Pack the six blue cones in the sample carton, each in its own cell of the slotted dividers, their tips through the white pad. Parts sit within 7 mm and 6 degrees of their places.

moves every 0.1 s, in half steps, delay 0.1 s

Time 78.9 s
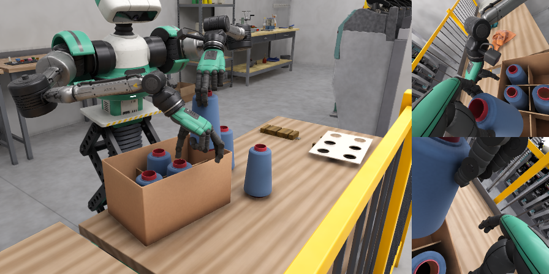C521 R493589451500600500599500485090t515494624i524599625m507599626r490540566l478539559e386552463 L497560485499600499518501598067t515494625i524411626m506411625r490457556l478458551e531527587

L502524499500498500500
L503540498
L504552500
L505558501
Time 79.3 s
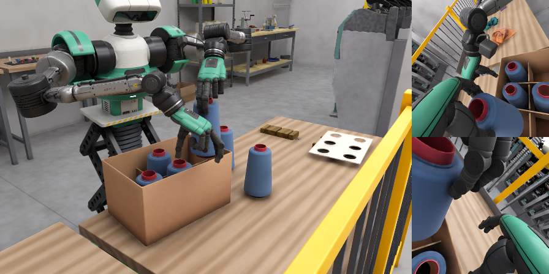C521 R493589451500600500599500485090t515494624i524599625m507599626r490540566l478539559e386552463 L498567485499600500517501599067t515494625i524411626m506411625r490457556l478458551e531530588

L507558500e504522502
L507550500e503514505
L504542502
L501538502
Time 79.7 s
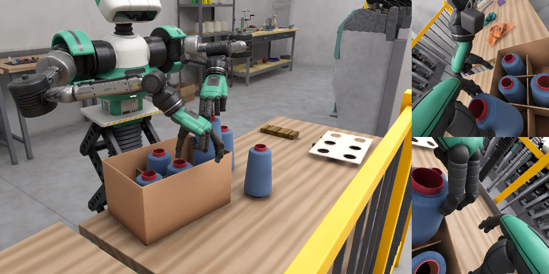C521 R493589451500600500599500485090t515494624i524599625m507599626r490540566l478539559e386552463 L499579485499600499517501599067t515494625i524411626m506411625r490457556l478458551e532534589

L500540500
L498548501
L498562501
L498570501
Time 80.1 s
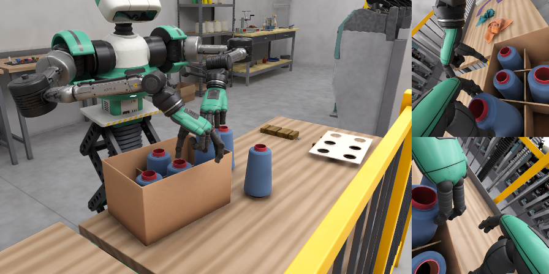C521 R493589451500600500599500485090t515494624i524599625m507599626r490540566l478539559e386552463 L499590485499600500517501598067t515494625i524411626m506411625r490457556l478458551e533539589

L498570501e499524494
L498556501
L498540501
L498526501
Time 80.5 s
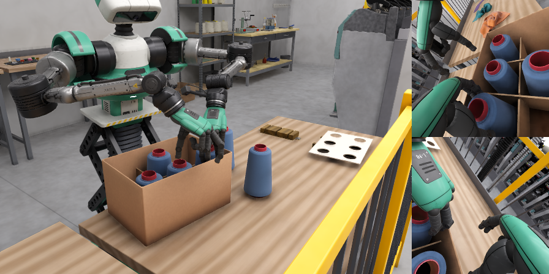C521 R493589451500600500599500485090t515494624i524599625m507599626r490540566l478539559e386553463 L499603485499600499517501599067t515494625i524411626m506411625r490457556l478458551e532544588

L498520501
hold
hold
hold
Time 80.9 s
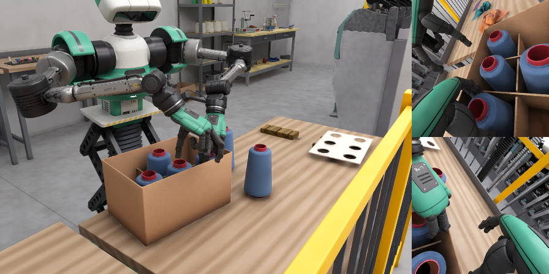C521 R493589451500600500599500485090t515494624i524599625m507599626r490540566l478539559e386552463 L499607485499600499517501599067t515494625i524411626m506412625r490457556l478458551e532547588

Lt501487499i499506500m500507499
Lt499500500i500501500m500501500
Lt500501500i500499500m500499500
L500492500t500501500i500498500m500498500
L500474500t500501500i500497500m500497500
R501498502 L499456503t500502500i500497500m500497500
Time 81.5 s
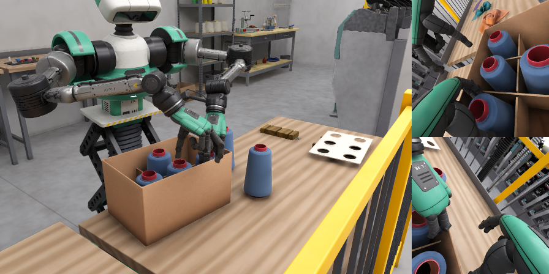C521 R493589451500600500599500485090t515494624i524599625m507599626r490540566l478539559e386552463 L499606485499600499517501599072t515496624i524410626m506410625r490457556l478458551e532547588

R512500512e509492499 L504442514500504500500t500507500i500494500m500494500r500502503l500501503
R526502524 L510436529502506499500t500503500i500498500m500497500r500501503
R543502542 L522450557502506499500t500507500i500494500m500494500r500502507l501502506
R557502555 L532472583501508502500r500500504l501501503e518486587
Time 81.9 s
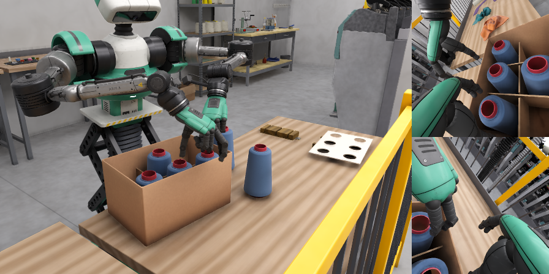C521 R497589455500600500599500485090t515494624i524599625m507599626r490540566l478539559e388552463 L500593489500600499520501598081t515501624i524405626m506405625r490458559l478459553e534542592

R568504565 L536486597501506502500r500501503
R571504570 L536490597501506502500r500500502l500500502
R571506570 L534494598
R570504568 L534496598502504499500r500500502
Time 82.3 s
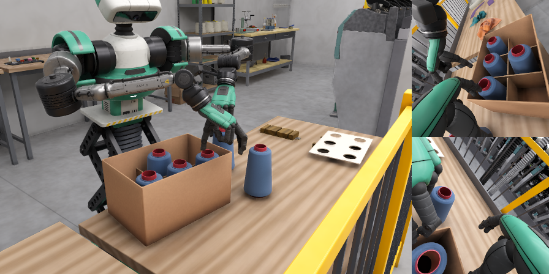C521 R512590469500600500599500485090t515494624i524599625m507599626r490540566l478539559e402552466 L508590510499600499524501597090t515506624i524401626m506401625r490459563l478461557e536540612

R571504570e573494529 L536496597502504499500r500500502l500500502
R573506569e573492534 L536496597501504502500
R573504569e573496541 L534498598501504502500l501500501
R570506568e571498546 L535500595503506501500r500501501l501500501
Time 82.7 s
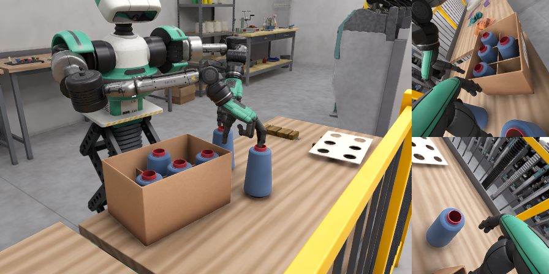C521 R528592484500600500599500485090t515494624i524599625m507599626r490540566l478539559e418552472 L516589531499600499527501596090t515506624i524401626m506401625r490459565l478461559e533541635

R563504560499498498500e561496545 L533498588
R553504550 L525498575503504501500
R536502534 L519498552
R522500522 L511500531501502502500
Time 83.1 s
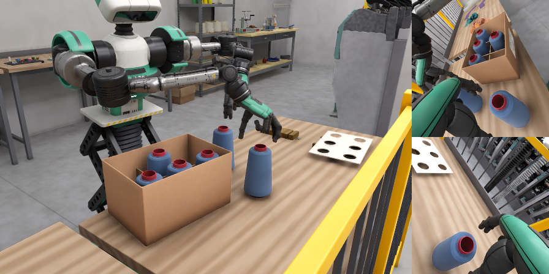C521 R541593496500600500599500486090t515494624i524599625m507599626r490540566l478539559e432551483 L522589549500600500530500595090t515506624i524401626m506401625r490460566l479461560e524541653

R510500508 L505500513
hold
hold
hold
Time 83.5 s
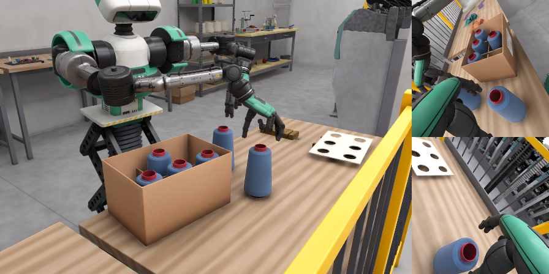C521 R543593498500600500599500486090t515494624i524599625m507599626r490540566l478539559e435551485 L523589551499600500530500595090t515506624i524401626m506401625r490460566l479461560e521541656

R501518502500502500500
R501540502
R500554500
R499556498t500503500i499497500m500498500
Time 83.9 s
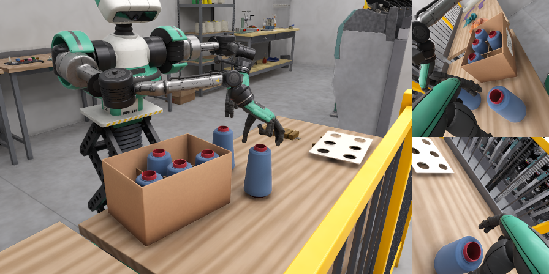C521 R543598498500600500599500485090t515494624i524599625m507599626r490540566l478539559e435553486 L523589551499600500530500595090t515506624i524401626m506401625r490460566l479461560e522541656

R500544500t500506500i499495500m500496500
R500530500t500508500i500493500m500493500 L498500501
R498516501t500510500i500490500m500489500
R498506501t500506500i500498500m500498499r500500499
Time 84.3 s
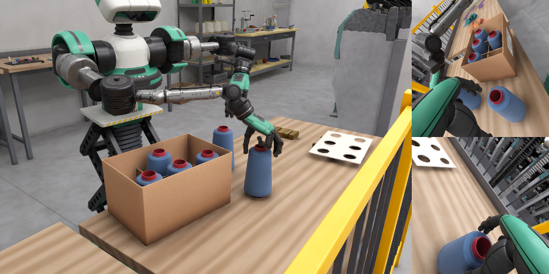C521 R543607498500600500599500485077t515501624i524593626m507594626r490540566l478539559e435558487 L523589551499600500530500595090t515506624i524401626m506401625r490460566l479461560e521541656

R500502500t500502500i500499500m500499500r499500500
Rt500503500i500499500m500499500
Rt500513500i500493500m499492500r500500499l501500499
R500500500t501523499i499488500m499487499r500500497l501501497
Rt501528498i499486500m499486498
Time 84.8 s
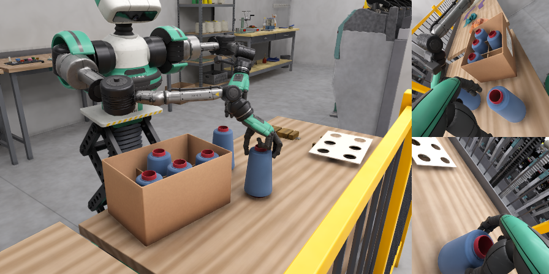C521 R543608498500600500599500485070t515505624i524590625m507590626r490540566l478539559e435558487 L523589551499600500530500595090t515506624i524401626m506401625r490460566l479461560e521541656

Rr500500497
Rt501527497i499485500m500485498r500500497l501500498
Rl500500498
Rr500500497l500500498
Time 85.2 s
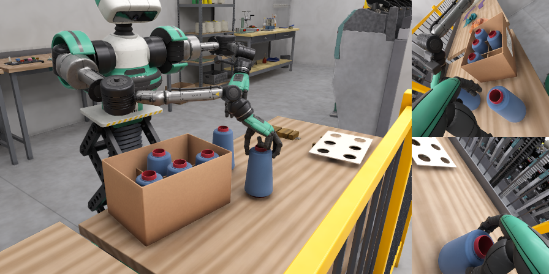C521 R543608498500600500599500485068t515506625i524589626m506589625r490540562l479540555e435558487 L523589551499600500530500595090t515506624i524401626m506401625r490460566l479461560e521541656

Rt502527497r500501497l500500498
R500498500 L499500498
R500478500i499485499r500501497l500501498 L489504490
R500452500e498472492 L479508480
R497422499 L468512473
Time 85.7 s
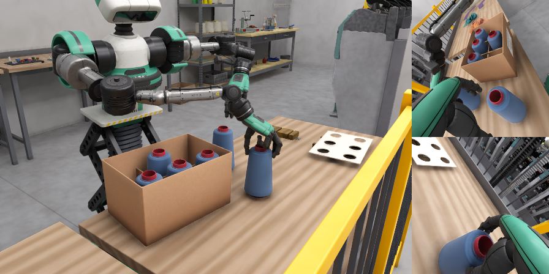C521 R543606498500600500599500485067t515506625i524588626m506589626r490541558l478540553e435558487 L522589551499600500530500595090t515506624i524401626m506401625r490460566l479461560e522541656

R494400497m500486498r500501499l500501499 L463514468499500498500
R486390496500498500500 L468512473
R481390495 L476508479
R470394492500496500500r500501499e481454479 L488504488
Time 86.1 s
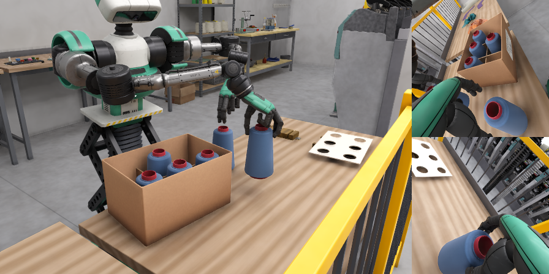C521 R541587498500600500599500486067t515506625i524588625m506589626r490542557l478541551e434549484 L515592544499600500530500595090t515506624i524401626m506401625r490460566l479461560e526542650

R456400488e469456472 L496502498
R442408483e459462466 L498500501
R430418479500498500500
R416434475
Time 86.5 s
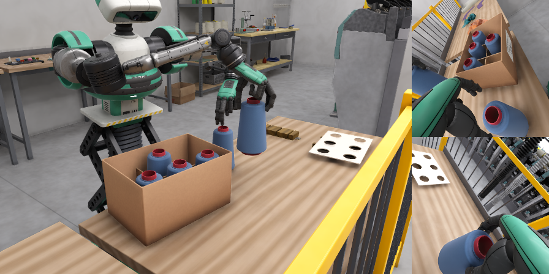C521 R532565495501600500599499487067t515506625i524588625m506589626r490542556l478542551e428540478 L514593543499600500530500595090t515506624i524401626m506401625r490460566l479461560e526542649

R407448471501498502500
R401464470501496502500
R397476470e411502462
R394488469501498502500e405506468
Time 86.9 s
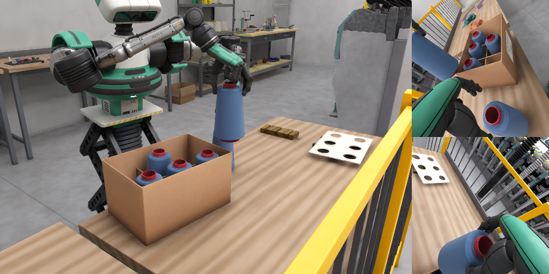C521 R513554489501600499599499490067t515506625i524588625m506589625r490542556l478542551e413538469 L514593543499600500530501595090t515506624i524401626m506401625r490460566l479461560e526542649

R393494467e402510474
R393502467e398516481
R394506469502498503500e396516489
R396506468e392510498
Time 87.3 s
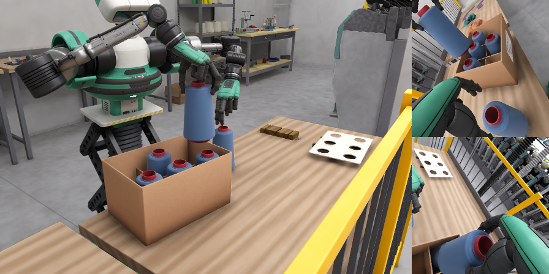C521 R490552482502600499600498490067t515506625i524588625m506589626r490542556l478542551e391540463 L514593543499600500530500595090t515506624i524401626m506401625r490460566l479461560e526542649

R396506468501498502500
R394510469
R394510469
R396514468501498502500
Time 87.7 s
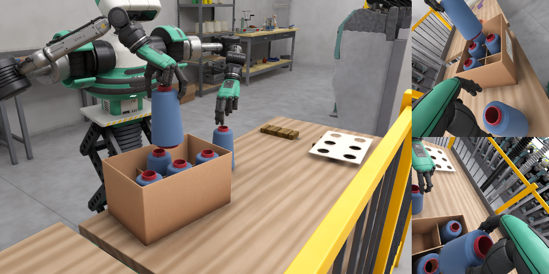C521 R467554476501600500600499492067t515506625i524588625m506589626r490542556l478542551e367542464 L514593543499600500530500595090t515506624i524401626m506401625r490460566l479461560e526542649

R404518470
R426522476503498501500
R450522485
R477514493501498502500
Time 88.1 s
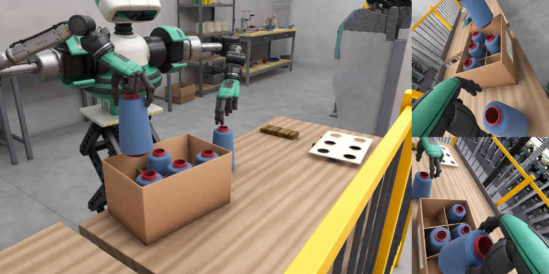C521 R447558470501600500600499493067t515506625i524588625m506589625r490542556l478542551e344541473 L514593543499600500530501595090t515506624i524401626m506401625r490460566l479461560e526542649

R495502499
hold
hold
R497512499498500501500 L498518501500502500500
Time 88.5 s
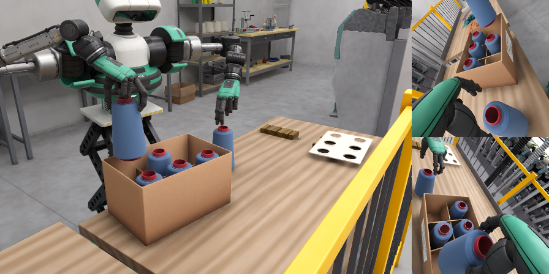C521 R444560469501600500600500494067t515506625i524588625m506589626r490542556l478542551e341540476 L514593543499600500530500595090t515506624i524401626m506401625r490460566l479461560e526542649

R497526499497500502500 L498538501
R497542499 L501552502
R497552502 L501556502t500497500i500501500m500503500
R494558501 L501548502t500495500i500504500m500505500
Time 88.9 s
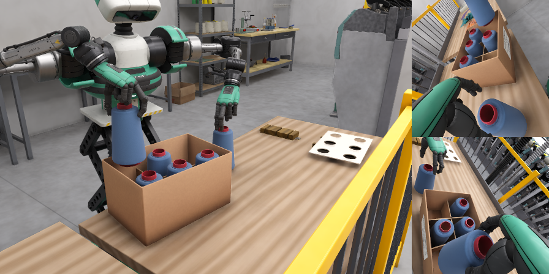C521 R443565468500600499600500494067t515506625i524588625m506589626r490542556l478542551e339541477 L514600543499600500531500595090t515506624i524401626m506401625r490460566l479461560e527543648

R491556501 L498532501t500493500i500506500m500507500
R491548501 L498516501t500490500i500510500m500506500
R495542503 L500506500t500496500i500503500m500505500
R498538501 Lt500496500i500503500m500505500
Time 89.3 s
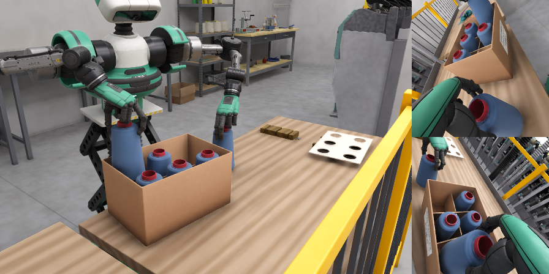C521 R442578468499600499600501494067t515506625i524588625m506589626r490542556l478542551e335540480 L514608543499600500531500595076t515498625i524407626m506408625r490460566l479461560e527545648

R500538500 Lt500501500i500503500m500505500
R500548500 L500500500i500502500m501500500
R501562502 Li500503500m500499500
R503568501 Lt500496500i500499500m500502500
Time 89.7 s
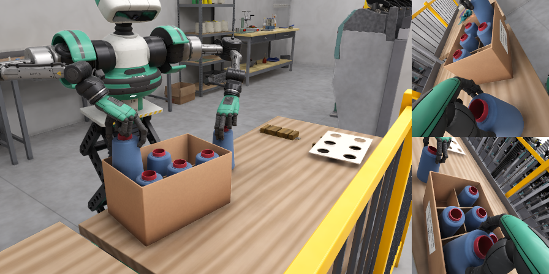C521 R442588468499600499600501494067t515506625i524588625m506589625r490542556l478542551e335541481 L514608543499600500531500595071t515497625i524411626m506411625r490460566l479461560e527545648

R503568501 Lt500486500i499505500m500508499r500500498l500500498
R501554502 Lt501476499i499510500m500513499r500500497
R500538500 Lt501474498i499513500m500514498l501500497
R500526500 Lt501474498i499514500m500515498r500500497
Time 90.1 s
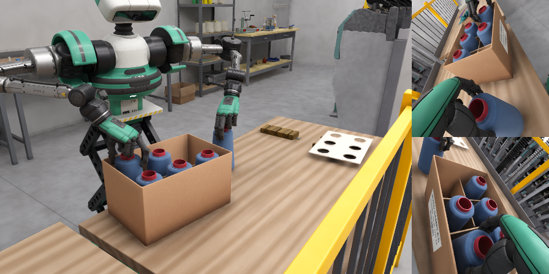C521 R442602468499600499600501494067t515506625i524588625m506589626r490542556l478542551e336543480 L514608543499600500531500595068t515495625i524411626m506412625r490460565l479461558e527545648

R500518500 Lt501474497i499514499r500500497l501499497
R500508500
Lr500500497l500500498
Rt501527497i498486500m501486498 Lr500500497l500500498
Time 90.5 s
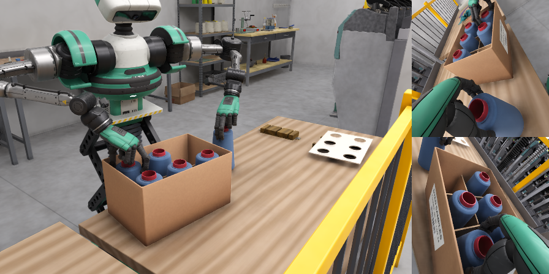C521 R442607468500600499600500494067t515506625i524588625m506589625r490542556l478542551e336544479 L514608543499600500531500595067t515494625i524412626m506412625r490460561l479460555e527545648

hold
R498500501t500521499i498489500m501490499 L500496500
Rt500507500i500496500m500496500 L500478500i499513500r500499498l500499498
R501498502t500499500i501500500m499500500 L500452500
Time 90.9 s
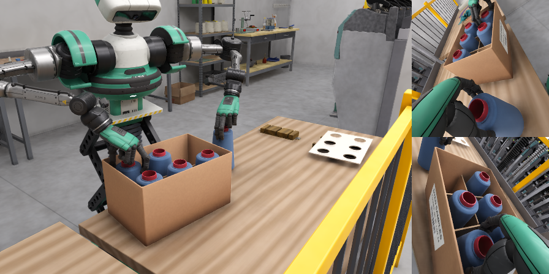C521 R442607468499600499600500494068t515506625i524588626m507589626r490542556l478542551e336544479 L514608543499600500531500595067t515495624i524412625m506412625r490460559l479460553e527545648

Rt500499500i500501500m499501500 L500424500
R500494500t500499500i500502500m500502500 L500402500
R500476500t500499500i500503500m500503500 L500390500r500499499l500499499
R500458500t500495500i500506500m500506500r500499501l500499501 L500388500
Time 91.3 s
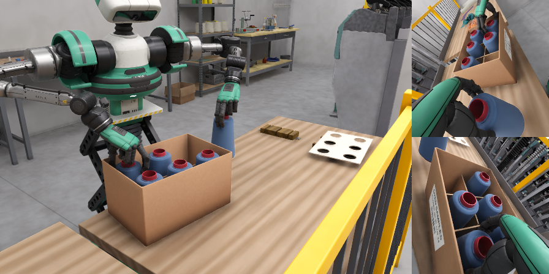C521 R442606468499600499600501494072t515503625i524590626m506590626r490542556l478542551e336544479 L514593543500600500531501595067t515495624i524412626m506412625r490459557l478459552e526542649

R500440500t500494500i500506500r500497503l500500503 L500388500e507476489
R498432501r500498506l500499503 L499390498r499498499e510474485
R500440500l501498504 L499400498e511478480
R500456500l501498505 L498414501e511482480
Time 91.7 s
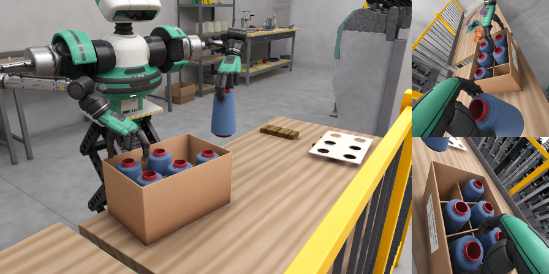C521 R442594468500600498600500494083t515498625i524596626m506596626r490540559l478541553e335542480 L514569543500600499531501595067t515495624i524412626m506412625r490458556l478458551e527537647

R500476500r500500502l500500503 L500438500e507486484
Rr500500502l500500503 L500464500e503490489
Rr500500502 L500484500e500496493
Rr500500502 Le499498498
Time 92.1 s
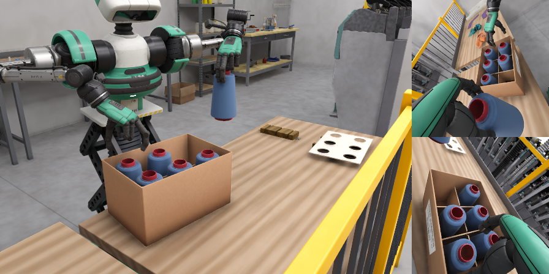C521 R442589468499600499600500494084t515497624i524596626m506596626r490540563l478540558e335541480 L514555543499600500531500595067t515495624i524412626m506412625r490457555l478458551e529535644

Rr500500502l501500501
Rr500500502
hold
hold
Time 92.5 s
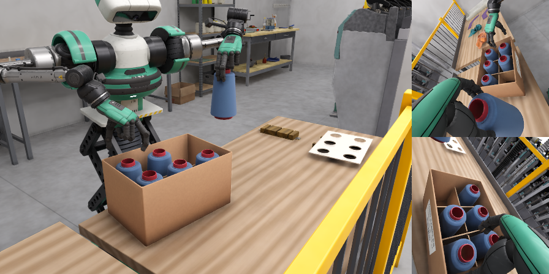C521 R442589468499600499600500494084t515497624i524596626m506596626r490540566l479539559e335541480 L514555543499600500531500595067t515495624i524412626m506412625r490457555l478458551e529534644

hold
L500500500
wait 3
B500501496
B498506486
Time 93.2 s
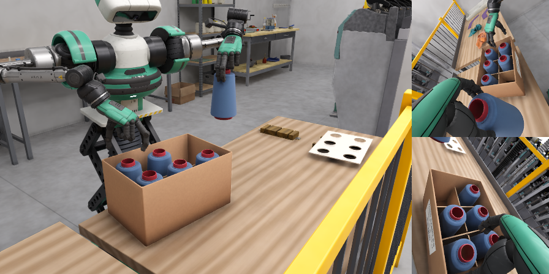C521 R442589468499600499600500494084t515497624i524596626m506596626r490540566l479539559e335541480 L514555543499600500531500595067t515495624i524412626m506412625r490457555l478458551e529534644

L500498500 B496513472
B494520459
B493525447
B492529438
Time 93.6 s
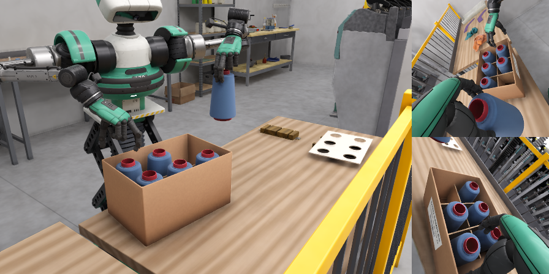C521 R436589471499600499599500486084t515497624i524596626m506596626r490540566l479539559e330541491 L513555539500600500538500592067t515495624i524412626m506412625r490457555l478458551e536534639

B491532431
B491534428
B492534428
B492532431
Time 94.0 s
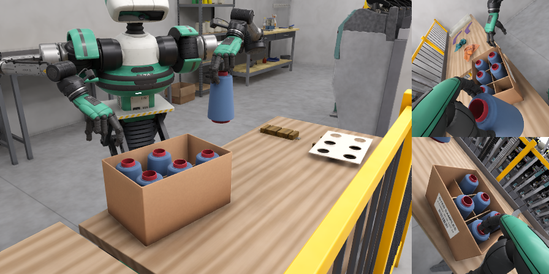C521 R421589481499600499594500466084t515497624i524596626m506596626r490540566l479539559e321541523 L511555533499600500556500583067t515495624i524412626m506412625r490457555l478458551e553534626

B492529437
R499500498 Lt502473498 B493524447
B495519458
B496513472
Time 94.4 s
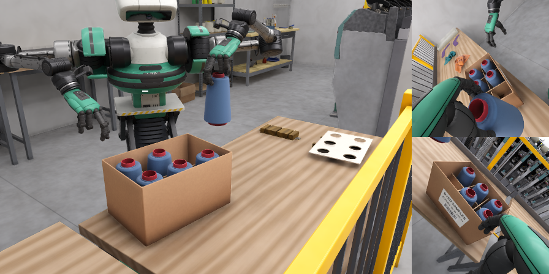C521 R410589493499600499586500449084t515497624i524596626m506596626r490540566l479539559e319541553 L508555527499600500571500570067t515495624i524412626m506412625r490457555l478458551e566534609

B498506486
hold
hold
hold
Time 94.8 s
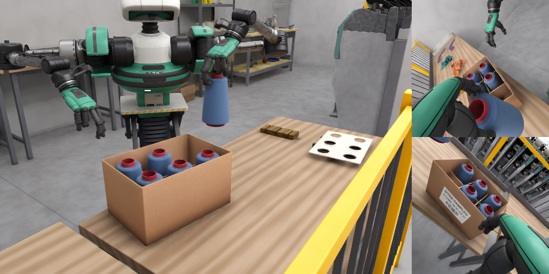C521 R407588497499600499583500444084t515497624i524596626m506596626r490540566l479539559e320541561 L506555525499600500575500566067t516495625i524412626m506412625r490457555l478458551e570534604

hold
hold
L487498489500494500500
L470498476500486500500
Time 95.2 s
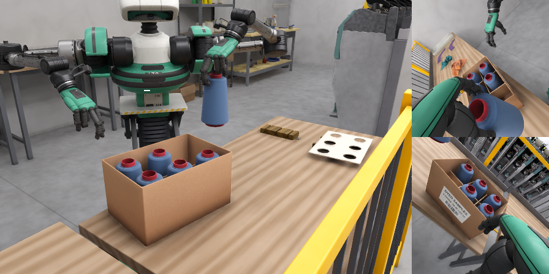C521 R406589497499600499583500444084t515497624i524596626m506596626r490540566l479539559e320541561 L506555525499600500575500566067t516495625i524412626m506412625r490457555l478458551e569534604

L455498462500476500500
L444500452500470500500
L443502450500466500500
L446502455499464498500
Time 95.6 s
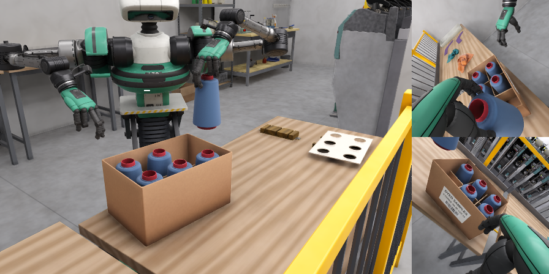C521 R406589497499600499583501444084t515497624i524596626m506596626r490540566l479539559e320541561 L497555517499600501563500578067t516495625i524412626m506412625r490457555l478458551e568532594

L453502460497462499500
L458504464498462501500e475476450
L467508471500462500500e474474455
L474508478499464498500e475478461
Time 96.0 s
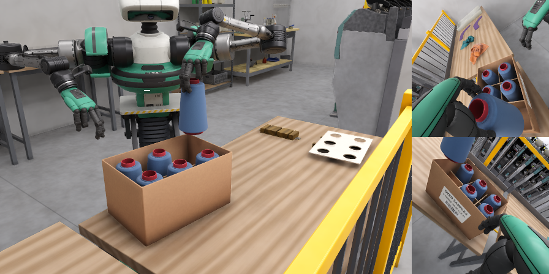C521 R406589497499600499583501444084t515497624i524596626m506596626r490540566l479539559e320541561 L487556508499600501539499592067t516495625i524412626m506412625r490457555l478458551e562527581

L480510486497464499500e477482469
L487510489498466501500
L494506494500474500500
L497504499500482500500
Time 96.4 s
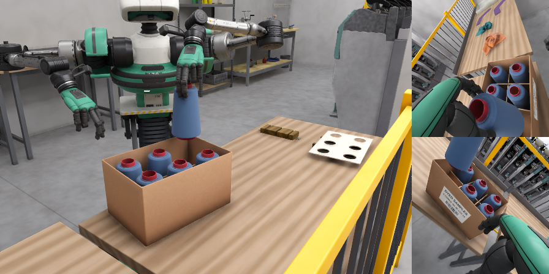C521 R406589497499600499583500444084t515497624i524596626m506596626r490540566l479539559e320542561 L482559504500600500513500599067t516495625i524412626m506412625r490457555l478458551e557523573

hold
hold
hold
L500510500501500497500
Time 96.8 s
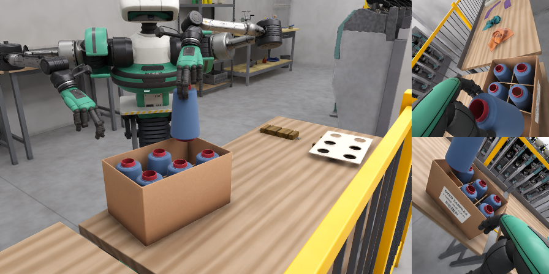C521 R406589497499600499583500444084t515497624i524596626m506596626r490540566l479539559e320542561 L482560504499600501505500600067t516495625i524412626m506412625r490457555l478458551e556522572

L497524499
L498540501
L499552503
L500558507
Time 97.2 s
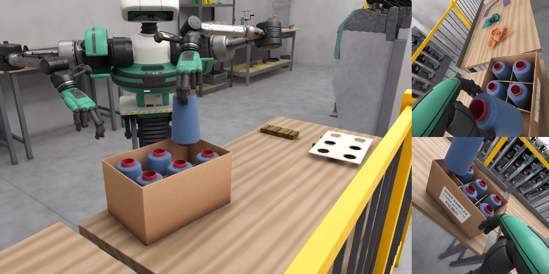C521 R406589497499600499583500444084t515497624i524596626m506596626r490540566l479539559e320542561 L481565504501600501505499600067t516495625i524412626m506412625r490457555l478458551e556524571

L502558511
L501550509e504514502
L500544504
L499540503
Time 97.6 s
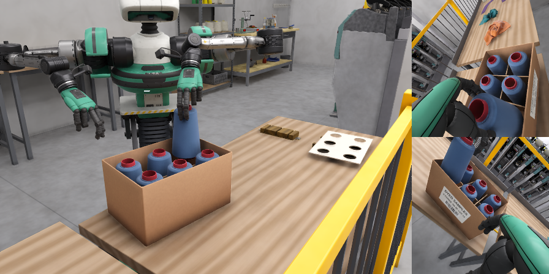C521 R406589497499600499583501444084t515497624i524596626m506596626r490540566l479539559e320541561 L481578505501600501505499600067t516495625i524412626m506412625r490457555l478458551e558529571

L499540503
L500548500
L502560499
L502570499
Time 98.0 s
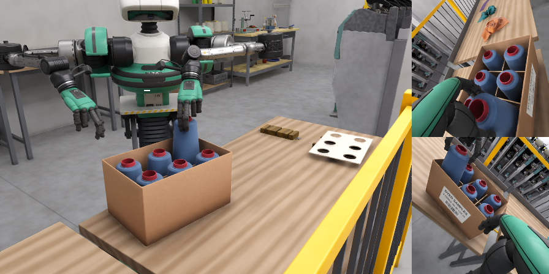C521 R406589497499600499583500444084t515497624i524596626m506596626r490540566l479539559e320541561 L481587505501600501505499600067t516495625i524412626m506412625r490457555l478458551e558533571

L501572497e494526490
L500558500e496518493
L498540501
L500526500
